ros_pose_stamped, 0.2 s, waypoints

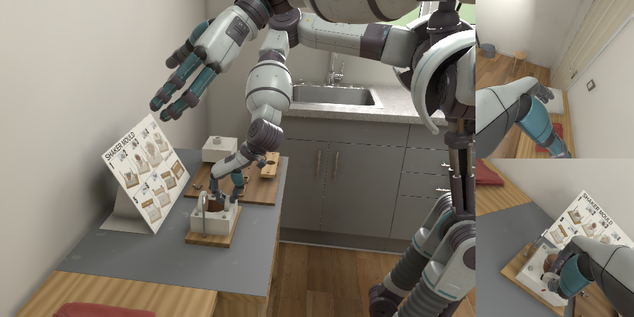R 609 12 114, 0 -13 -99, 100 8 -1, 8, tips 22 42 153, 30 71 154, 6 70 155. L 600 499 607, 78 -4 -63, 19 -94 30, 119, tips 21 14 152, 30 -130 154, 6 -130 154. Base. Camera 345 1180 787, 18 -90 -41, -98 -20 1
right_pose: {position: {x: 0.6087, y: 0.0118, z: 0.1135}, orientation: {x: 0.678, y: 0.732, z: -0.050, w: 0.045}}
right_gripper: {position: 0.0085}
right_thumb: {thumb_x: 0.0219, thumb_y: 0.0418, thumb_z: 0.1527}
right_index: {index_x: 0.0298, index_y: 0.0712, index_z: 0.1540}
right_middle: {middle_x: 0.0057, middle_y: 0.0702, middle_z: 0.1547}
left_pose: {position: {x: 0.6000, y: 0.4990, z: 0.6070}, orientation: {x: 0.889, y: 0.150, z: 0.422, w: 0.095}}
left_gripper: {position: 0.1190}
left_thumb: {thumb_x: 0.0214, thumb_y: 0.0135, thumb_z: 0.1519}
left_index: {index_x: 0.0299, index_y: -0.1296, index_z: 0.1536}
left_middle: {middle_x: 0.0058, middle_y: -0.1301, middle_z: 0.1545}
base: {forward: 0.0000, left: 0.0000, turn_left: 0.000}

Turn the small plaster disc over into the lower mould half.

right_pose: {position: {x: 0.6099, y: 0.0119, z: 0.1033}, orientation: {x: 0.681, y: 0.729, z: -0.051, w: 0.049}}
right_gripper: {position: 0.0000}
right_thumb: {thumb_x: 0.0237, thumb_y: 0.0597, thumb_z: 0.1464}
right_index: {index_x: 0.0298, index_y: 0.0603, index_z: 0.1499}
right_middle: {middle_x: 0.0067, middle_y: 0.0636, middle_z: 0.1511}
left_pose: {position: {x: 0.5998, y: 0.4984, z: 0.6075}, orientation: {x: 0.889, y: 0.149, z: 0.423, w: 0.096}}
base: {forward: -0.0004, left: -0.0003, turn_left: 0.000}
